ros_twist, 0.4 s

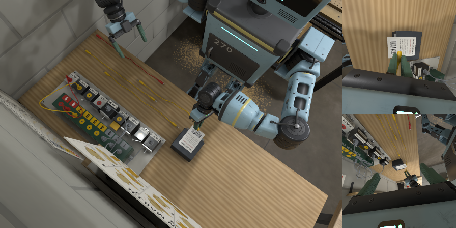R 382 -330 333, 10 57 -81, -99 17 0, 110. L 430 70 156, 31 15 -94, 93 -24 27, 11. Base. Camera 775 92 1140, -30 -14 -94, -60 79 7

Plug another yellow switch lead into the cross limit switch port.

right_twist: {linear: {x: 0.000, y: 0.000, z: 0.000}, angular: {x: 0.00, y: 0.00, z: 0.00}}
right_gripper: {position: 0.110}
left_twist: {linear: {x: 0.149, y: -0.157, z: 0.067}, angular: {x: -0.93, y: -0.07, z: 0.51}}
left_gripper: {position: 0.000}
cmd_vel: {linear: {x: 0.000, y: 0.000}, angular: {z: 0.000}}
